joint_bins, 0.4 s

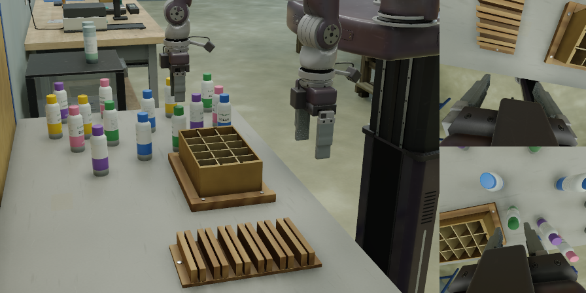R joints 16 33 49 83 0 14 -7, 401 -286 166, 1 0 -100, -16 -99 0, 47. L joints 12 18 53 109 -5 -1 -15, 302 238 197, 1 0 -100, -15 -99 0, 94. Torso joints 950. Base. Camera 906 1162 625, -37 -85 -37, -92 40 0

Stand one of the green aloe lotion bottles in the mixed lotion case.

129 149 130 114 128 120 127 128 128 128 129 127 128 128 128 254 128 128 128 128
